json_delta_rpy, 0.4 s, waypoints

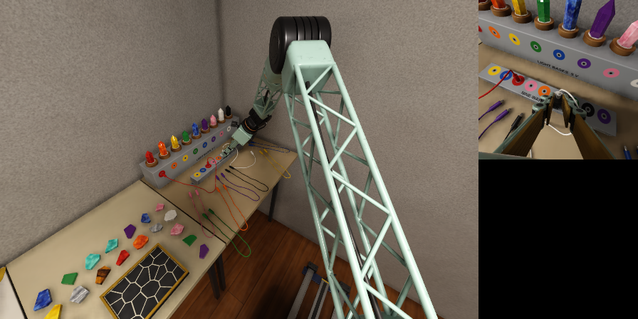R 996 252 61, 23 53 -82, 92 -39 1, 22. Base. Head -2 40. Camera 65 207 774, 77 -3 -64, -4 -100 0

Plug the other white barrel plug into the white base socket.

{"arm": {"position": {"x": -4.5, "y": -21.5, "z": 72.3}, "rotation": {"roll": -4.7, "pitch": 4.5, "yaw": -10.2}}, "base": {"forward": 0.0, "left": 0.1, "turn_left": 0.0}}
